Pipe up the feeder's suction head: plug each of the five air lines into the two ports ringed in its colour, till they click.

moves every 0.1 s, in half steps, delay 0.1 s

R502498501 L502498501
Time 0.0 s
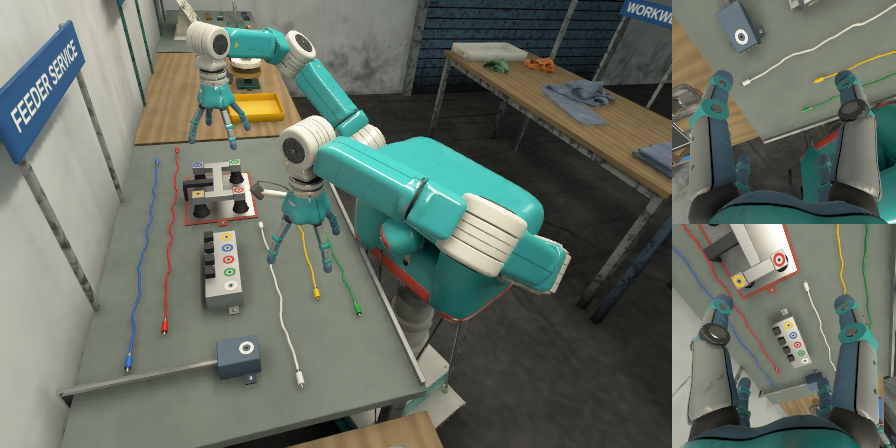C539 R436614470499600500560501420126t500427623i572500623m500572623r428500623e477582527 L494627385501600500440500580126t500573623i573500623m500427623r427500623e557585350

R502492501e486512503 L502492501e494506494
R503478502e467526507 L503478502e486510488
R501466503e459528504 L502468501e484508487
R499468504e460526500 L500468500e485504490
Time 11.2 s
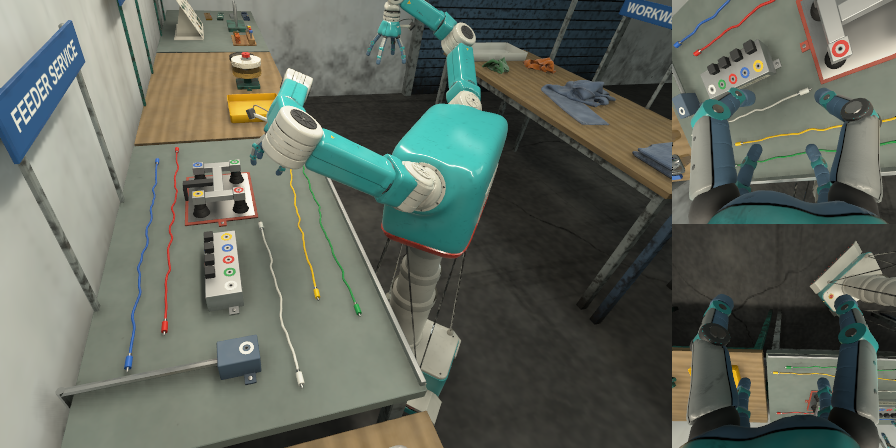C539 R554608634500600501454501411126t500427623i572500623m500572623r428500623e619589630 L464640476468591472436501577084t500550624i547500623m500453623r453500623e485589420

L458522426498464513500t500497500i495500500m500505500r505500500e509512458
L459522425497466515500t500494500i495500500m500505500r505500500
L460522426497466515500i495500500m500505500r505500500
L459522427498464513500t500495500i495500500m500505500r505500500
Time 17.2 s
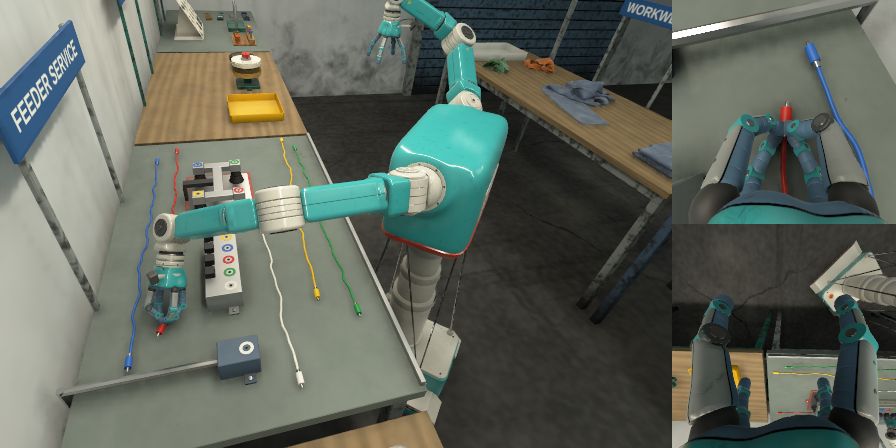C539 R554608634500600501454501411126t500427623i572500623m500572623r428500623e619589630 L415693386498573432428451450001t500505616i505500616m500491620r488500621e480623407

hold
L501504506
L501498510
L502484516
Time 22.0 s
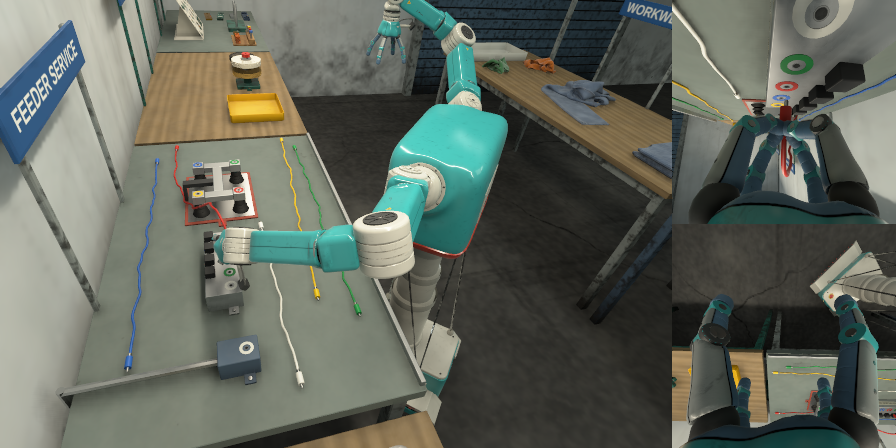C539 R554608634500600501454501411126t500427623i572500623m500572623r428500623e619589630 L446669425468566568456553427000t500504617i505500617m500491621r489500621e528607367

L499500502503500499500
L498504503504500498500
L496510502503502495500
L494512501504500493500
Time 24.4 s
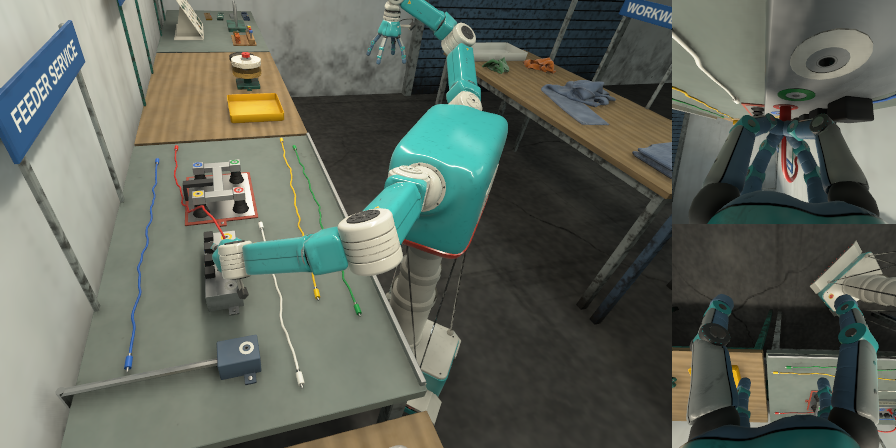C539 R554608634500600501454501411126t500427623i572500623m500572623r428500623e619589630 L445676426470564571458558430000t500504617i505500617m500490621r489500621e522608369

L502496501
hold
L502494501
hold
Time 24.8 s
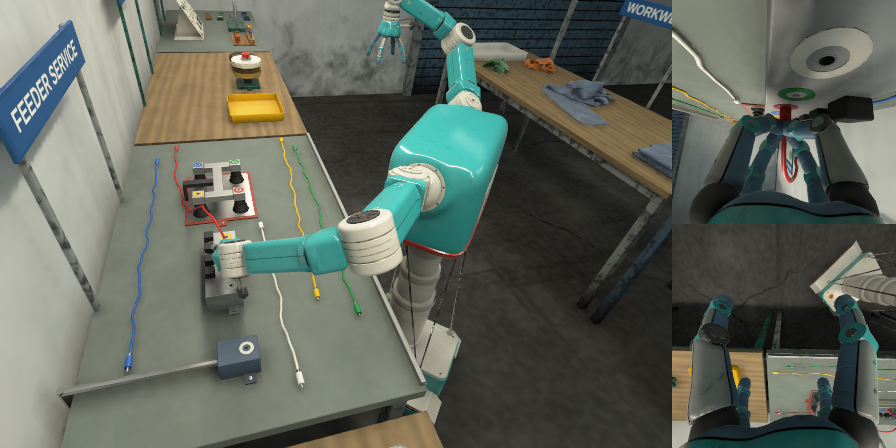C539 R554608634500600501454501411126t500427623i572500623m500572623r428500623e619589630 L445676426471564571458558430000t500504617i505500617m500491621r489500621e522608369

hold
L502498501t500484488i474500477m500532469r534500469
L502502501t500496497i488500492m500518486r519500486
Lt500512505i509500504m500496500r498500500
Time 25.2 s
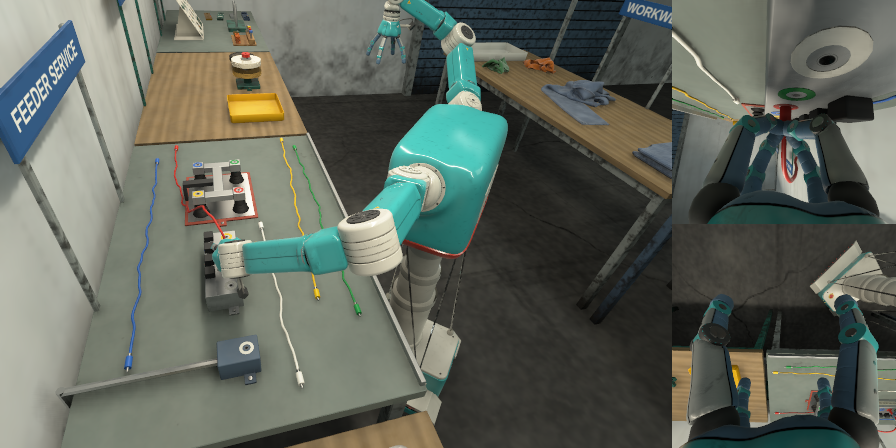C539 R554608633500600501454501411126t500427623i572500623m500572623r428500623e619589630 L445676426471564571458558430000t500504617i505500617m500490621r489500621e522608369

L501500498t500515506i515500506m500490502r492500502
L503488495t500518505i519500506m500482503r484500503
L506472487m500482502r484500502e518506491
L511456476m500491501r491500501
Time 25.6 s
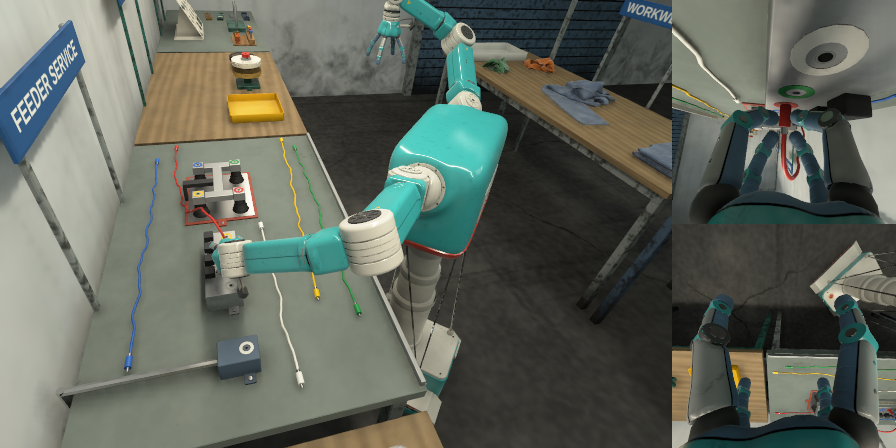C539 R554608634500600501454501411126t500427623i572500623m500572623r428500623e619589630 L445675425471564571458558430029t500521623i519500622m500479623r479500623e523608369

L514440468t500502500m500498500r498500500
L517432463i502500500m500502500
L517424463r502500500
L516426465
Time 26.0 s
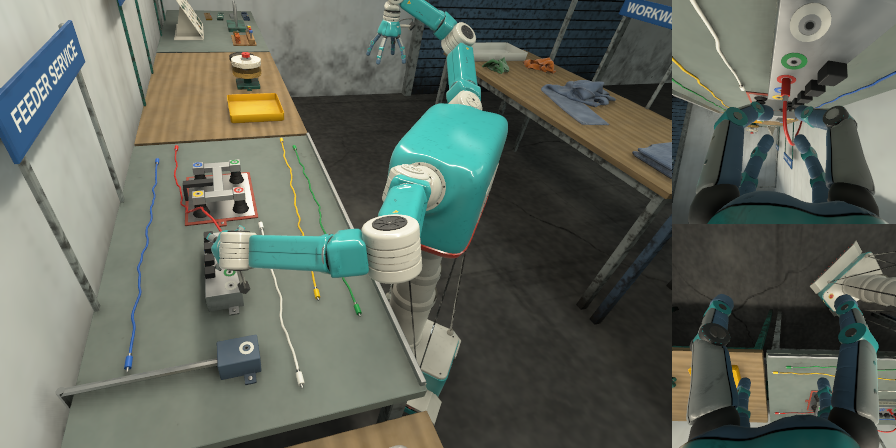C539 R554608634500600501454501411126t500427623i572500623m500572623r428500623e619589630 L448661418471564571458558430038t500525623i525500623m500474623r474500623e531608366

R501498498 L514434468e525502495
L510450478e515506496
L506468487
L502484494
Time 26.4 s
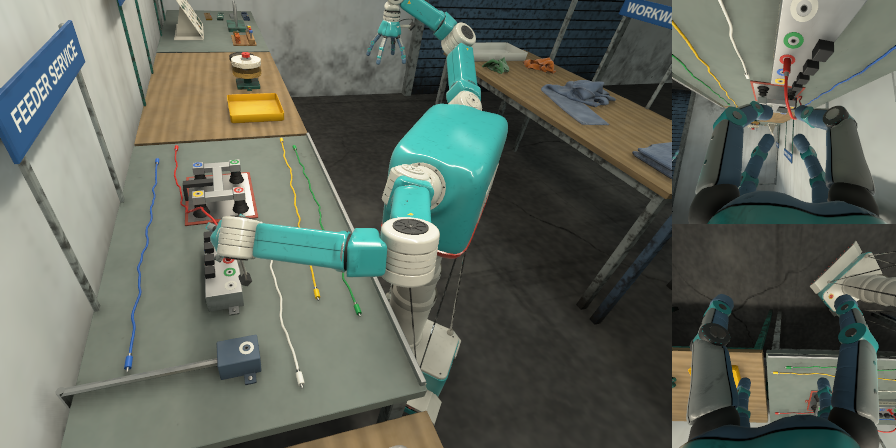C539 R554608633500600501454501411126t500427623i572500623m500572623r428500623e619589630 L451649412471564571458558430037t500525623i525500623m500475623r475500623e538608365

hold
hold
hold
hold
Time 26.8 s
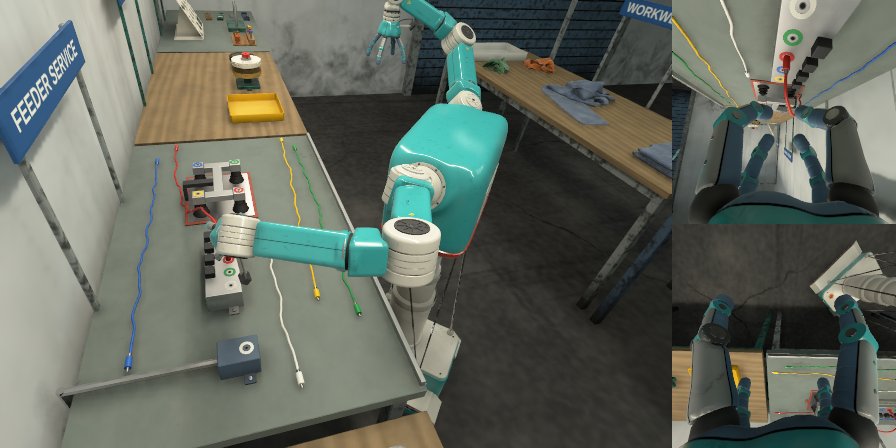C539 R554608633500600501454501411126t500427623i572500623m500572623r428500623e619589630 L451648412471564571458558430037t500525623i525500623m500475623r475500623e538608365

hold
L500500500
hold
hold
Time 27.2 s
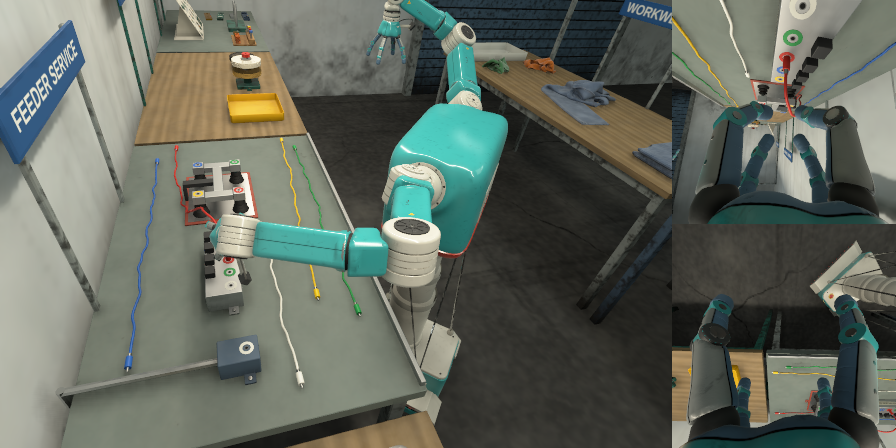C539 R554608633500600501454501411126t500427623i572500623m500572623r428500623e619589630 L450648412471564571458558430037t500525623i525500623m500475623r475500623e538608365

hold
B501500503
B505500510
B511500523
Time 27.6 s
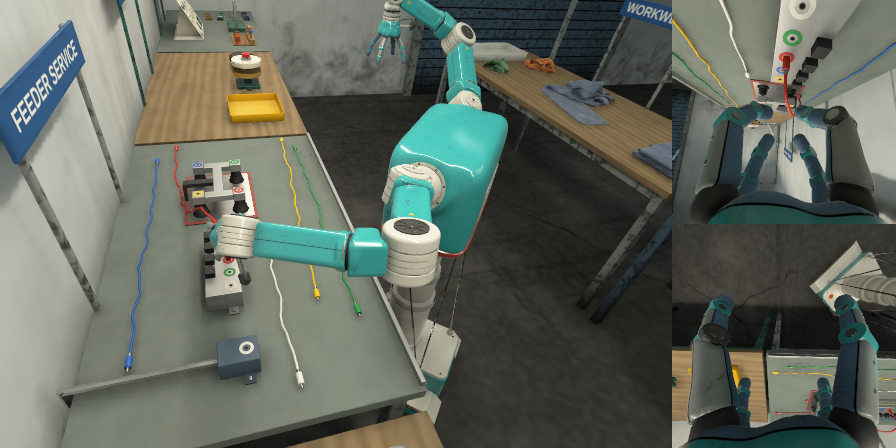C539 R554608633500600501454501411126t500427623i572500623m500572623r428500623e619589630 L451648412471564571458558430037t500525623i525500623m500475623r475500623e538608365

B516501535
R496498499 L499500497 B521501546
R496498499 B526502554
B530503560
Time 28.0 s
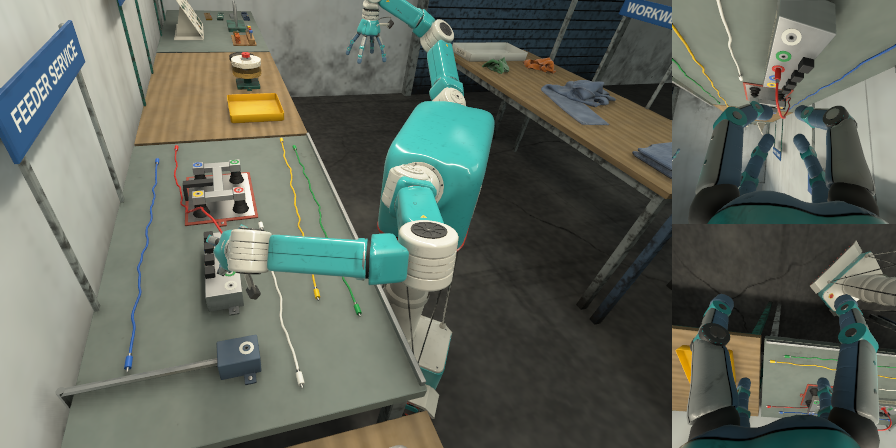C539 R531608632499600501464501407126t500427623i572500623m500572623r428500623e600589635 L454648399463564567467558426037t500525623i525500623m500475623r475500623e545608363

L500498500 B533504565
B536505567
B538507567
B538508564
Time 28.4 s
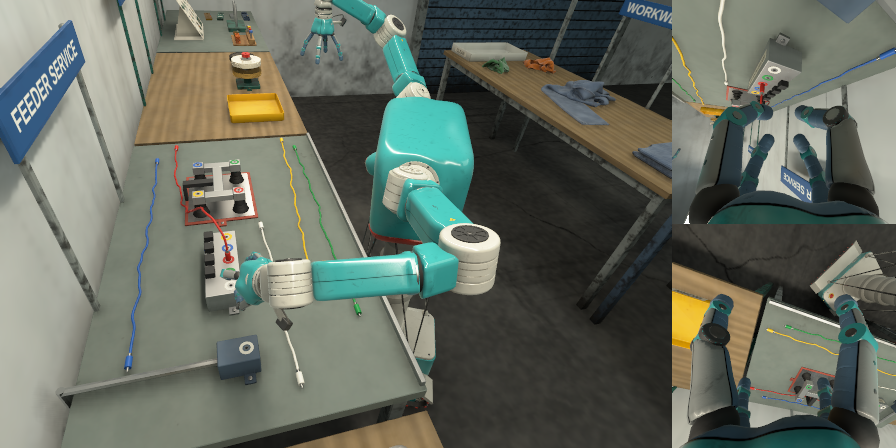C539 R488608621499600501486501401126t500427623i572500623m500572623r428500623e556589639 L466648377449564557484558420037t500525623i525500623m500475623r475500623e561608362

B538509560
R501498498 B536511554
L498498499501500498500 B533512550
B529514544
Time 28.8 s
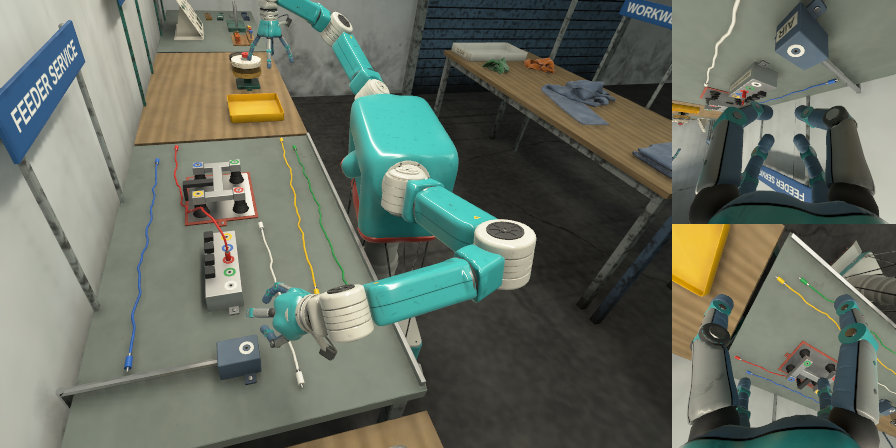C539 R445608600499600501510501400126t500427623i572500623m500572623r428500623e507589634 L481648358437564543504558419037t500525623i525500623m500475623r475500623e578608366

B525515535
L500498500 B521517526
R502498501 B516518517
B510519506
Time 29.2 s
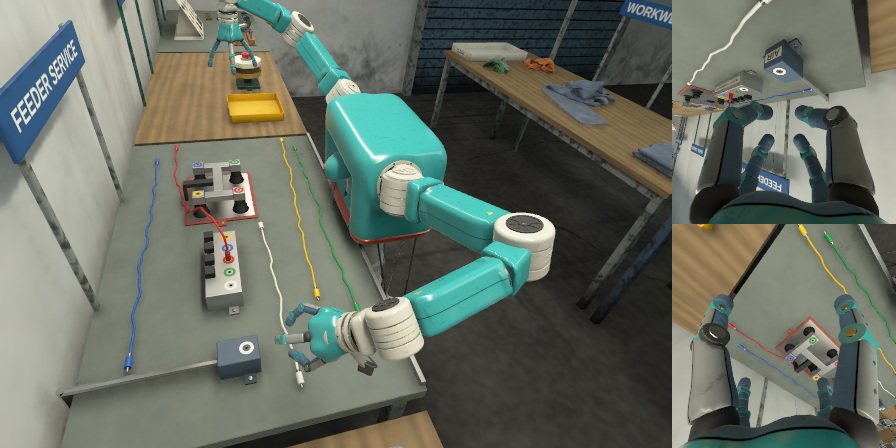C539 R419609580499600501526501403126t500427623i572500623m500572623r428500623e472589623 L493648348431565533517558421037t500525623i525500623m500475623r475500623e588608371

R505496503 L502496501 B505520495
R507494504
hold
hold
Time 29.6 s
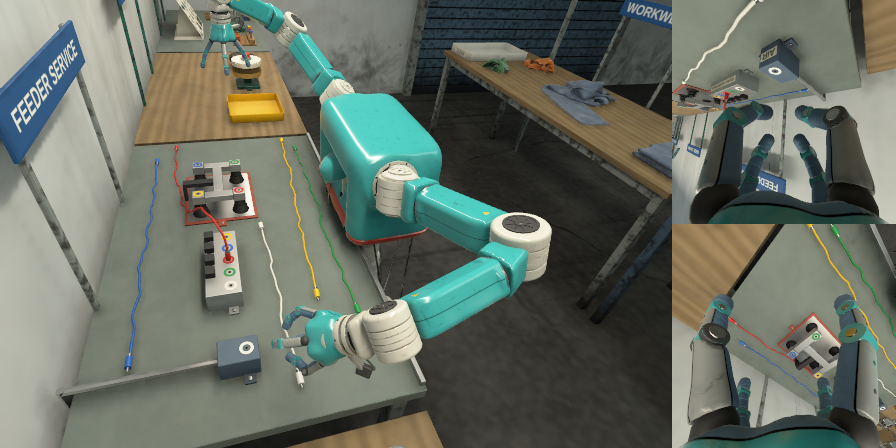C539 R416609580500600501526501403126t500427623i572500623m500572623r428500623e466589621 L490648347431565533517558421037t500525623i525500623m500475623r475500623e587608371

hold
hold
hold
hold
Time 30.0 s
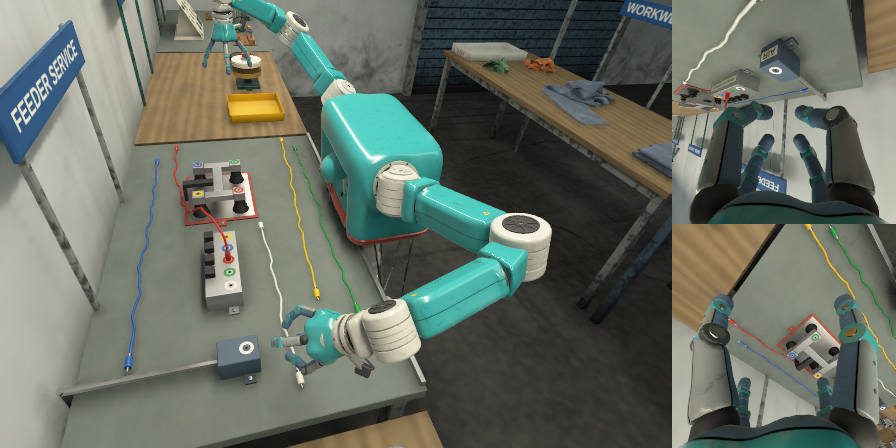C539 R417608580499600501526501403126t500427623i572500623m500572623r428500623e467589622 L490648347431565533517558421037t500525623i525500623m500475623r475500623e586608371

R497502501503496499500t500502500i498500500m500498500r502500500 B500500500
R490508501506492499500t500505502i493500503m500493503r507500503
R479518503510488499500t500518504i473500505m500473505r527500505
R469526503512486501500t500504499i497500499m500497499r503500499
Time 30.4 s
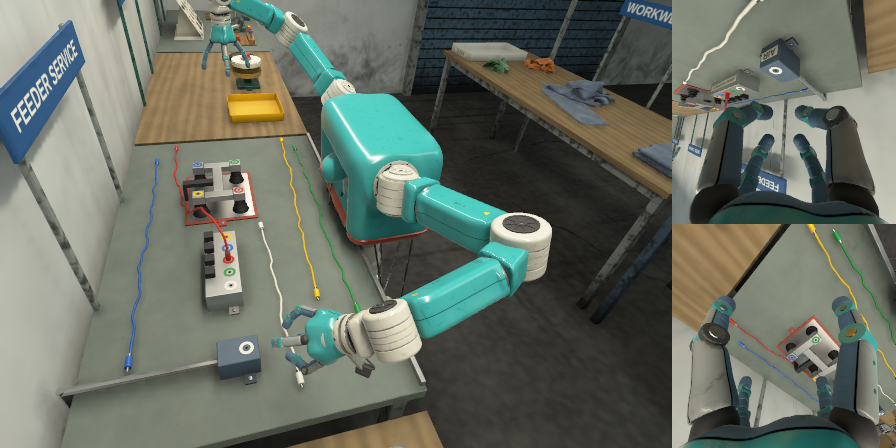C539 R415610580500600503530503405124t500431624i568500625m500568625r432500625e466589621 L490648347431565533517558421037t500525623i525500623m500475623r475500623e587608371

R463532502513484502500t500499498i503500497m500503497r497500497e485496483
R462534503513482502500t500496497i508500496m500508496r492500496e488490482
R461534505512482501500t500501499i501500498m500501498r499500498e485496483 L500498500
R460536507513484499500t500505499i497500499m500497499r503500499
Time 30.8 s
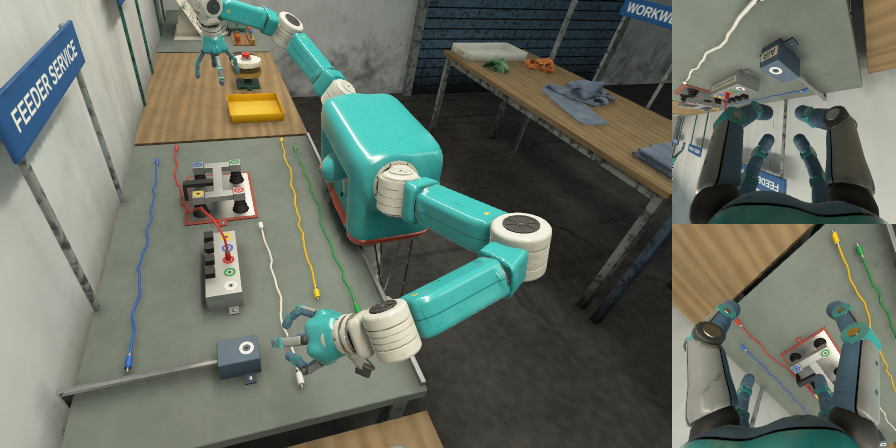C539 R408617581498599512540512409116t500435624i564500624m500564624r436500624e463588617 L490648347431565533517558421037t500525623i525500623m500475623r475500623e587608371

R461538505514484500500t500506500i496500500m500496500r504500500
R462536503513484502500t500505500i495500500m500496500r504500500
R462536503513484502500i495500500m500495500r505500500
R462536506513484499500i495500500
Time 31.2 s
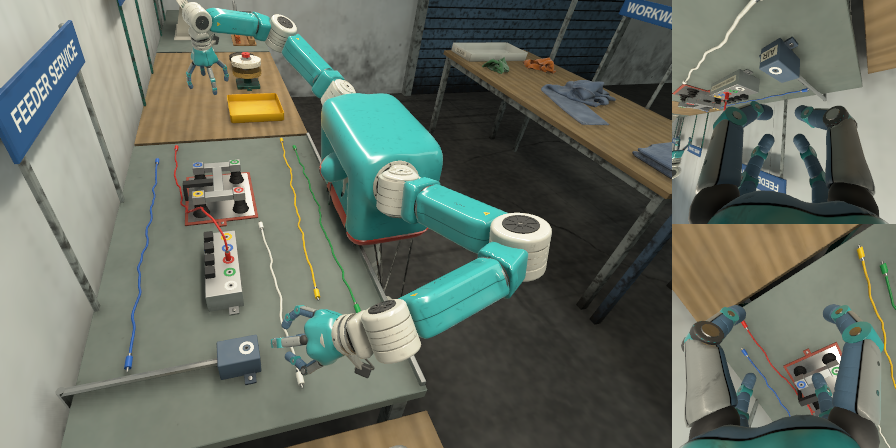C539 R398626582496597523552522418105t500441623i559500623m500560623r440500623e458590613 L490648347431565533517558421037t500525623i525500623m500475623r475500623e586608371

R461536505513482499500t500502500i495500500m500495500r505500500
R462536503513482502500t500506500i495500500m500495500r505500500
R462536503513484502500t500503500i495500500m500495500r505500500
R463538505512484501500t500506500i495500500m500495500r505500500
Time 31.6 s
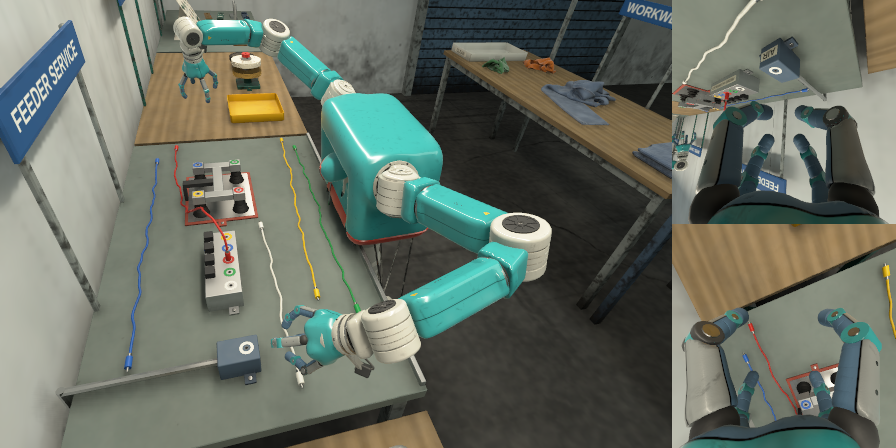C539 R389635583493594532563529428095t500446623i554500623m500554623r446500623e453593609 L490648347431565533517558421037t500525623i525500623m500475623r475500623e586608371

R463538505512484501500t500502500i495500500m500495500r505500500
R463538505514484500500t500506500i495500500m500495500r505500500
R465538503514482500500t500503500i495500500m500495500r505500500
R465538503513482502500t500506500i495500500m500495500r505500500
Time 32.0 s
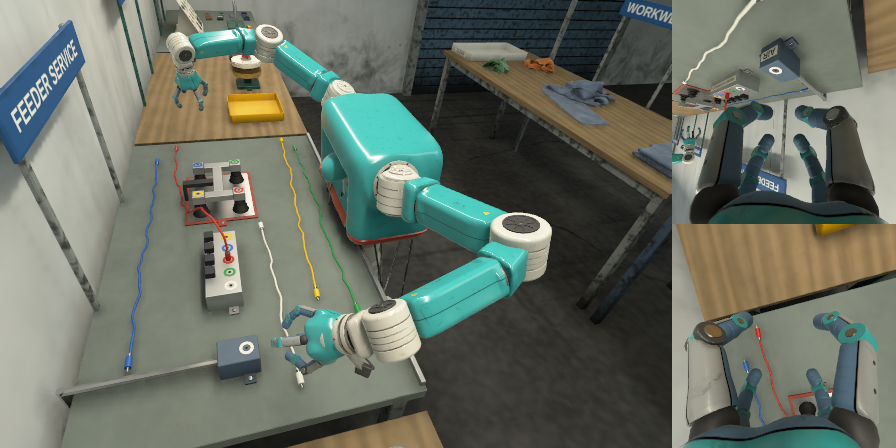C539 R381643584489591539570535438087t500449623i549500623m500549623r451500623e448596604 L490648347431565533517558421037t500525623i525500623m500475623r475500623e586608371

R463540505513484502500t500507500i495500500m500495500r505500500
R463540505513484499500i495500500m500495500r505500500
R466540504513484499500t500504500i495500500m500495500r505500500
R466540504513484502500t500505500i495500500m500495500r505500500
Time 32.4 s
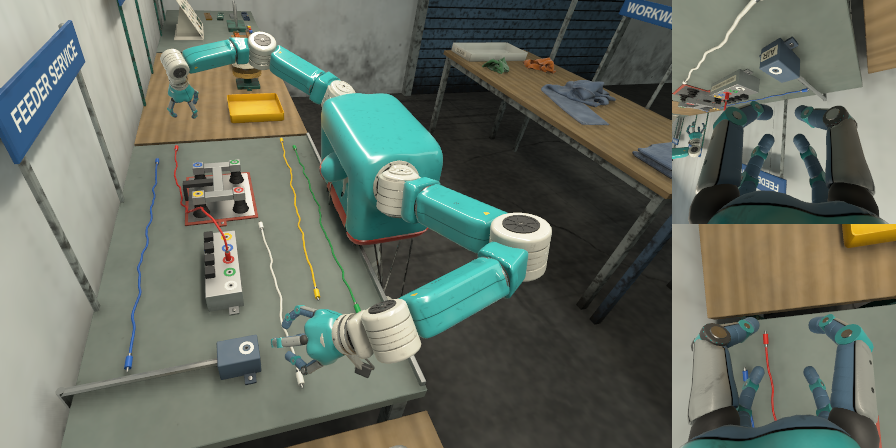C539 R373652585484587546577540451074t500457623i543500623m500544623r456500623e444601599 L490648347431565533517558421037t500525623i525500623m500475623r475500623e586608371

R468540505513482502500t500505500i495500500m500495500r505500500
R469542503512482501500t500505500i495500500m500495500r505500500
R469544503512484501500t500505500i495500500m500495500r505500500
R471546505514484500500t500505500i495500500m500495500r505500500
